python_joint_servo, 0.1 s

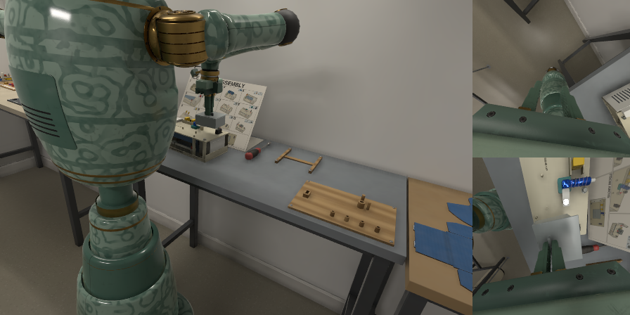R joints 104 26 -111 116 116 -85 21, 369 -84 1049, -1 -2 -100, 100 3 -1, 5. L joints 97 98 -112 138 104 -93 108, 254 387 1023, 0 0 -100, 61 -79 0, 38. Torso joints 428. Base. Camera -461 -666 1332, 80 43 -42, 50 -86 7
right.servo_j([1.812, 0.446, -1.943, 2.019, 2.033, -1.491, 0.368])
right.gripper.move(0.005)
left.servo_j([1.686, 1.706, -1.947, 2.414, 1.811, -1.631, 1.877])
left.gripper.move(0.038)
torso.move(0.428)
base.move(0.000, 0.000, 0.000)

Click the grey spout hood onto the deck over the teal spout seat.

right.servo_j([1.798, 0.285, -1.924, 1.889, 2.057, -1.477, 0.446])
right.gripper.move(0.000)
left.servo_j([1.686, 1.707, -1.947, 2.415, 1.811, -1.630, 1.876])
